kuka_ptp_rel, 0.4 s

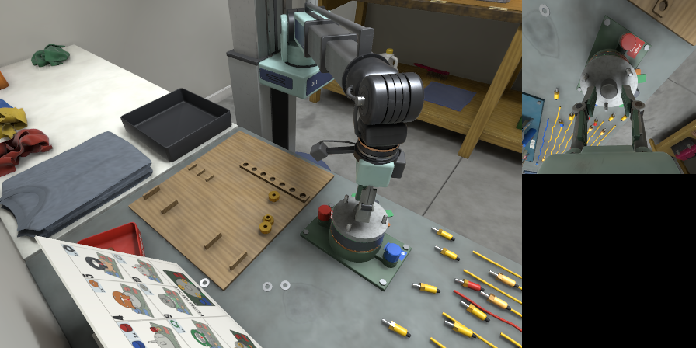R joints 45 100 180 180 0 -100 -75, 619 -575 127, 0 0 -100, -50 87 0, 42. Torso joints 546. Camera 762 -977 581, -53 51 -68, 73 68 -6

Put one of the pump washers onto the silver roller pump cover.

PTP_REL {A1 1.33, A2 1.19, A3 -4.2, A4 -4.2, A5 -4.55, A6 7.20, A7 -19.83}
GRIP(37.2)
